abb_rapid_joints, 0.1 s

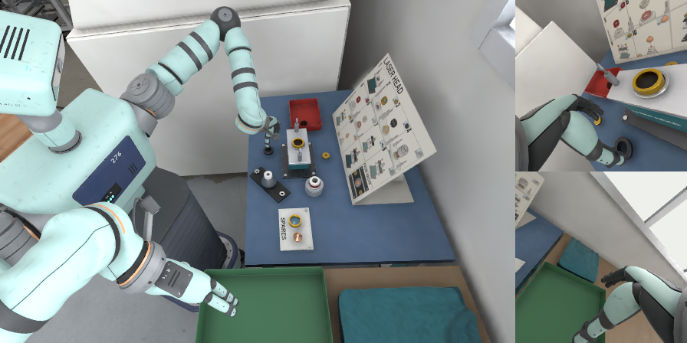R joints 118 71 -77 117 -125 99 -136, 480 -139 351, 0 0 -100, 100 0 0, 81, tips 13 -10 103, 18 89 104, 3 90 105. L joints 99 94 -116 134 -152 109 -62, 350 414 93, 0 0 -100, -3 -100 0, 65, tips 13 0 105, 18 -78 106, 3 -78 106. Torso joints 224. Base. Camera 636 -160 801, -32 48 -82, 91 41 -11
T_ROB_R: MoveAbsJ [118.3,70.7,-77.3,117.1,-125.4,98.9,-136.0], vmax, fine, tool0;
T_ROB_R: g_MoveTo 80.6;
T_ROB_R: Set_thumb [12.6,-10.3,103.3];
T_ROB_R: Set_index [17.8,89.0,104.3];
T_ROB_R: Set_middle [3.4,89.6,105.3];
T_ROB_L: MoveAbsJ [99.4,93.8,-116.2,134.2,-152.5,108.8,-62.2], vmax, fine, tool0;
T_ROB_L: g_MoveTo 65.4;
T_ROB_L: Set_thumb [12.5,0.0,104.7];
T_ROB_L: Set_index [18.1,-78.0,105.5];
T_ROB_L: Set_middle [3.4,-77.9,105.7];
Set_torso [224.5];
Set_base [0.0,0.0,0.0];

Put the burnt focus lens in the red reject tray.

T_ROB_L: MoveAbsJ [106.7,98.2,-114.3,134.6,-152.1,109.7,-77.8], vmax, fine, tool0;
T_ROB_L: g_MoveTo 66.4;
T_ROB_L: Set_thumb [12.6,0.6,104.6];
T_ROB_L: Set_index [18.0,-78.5,105.5];
T_ROB_L: Set_middle [3.5,-78.5,105.6];
Set_base [-0.1,0.0,0.0];
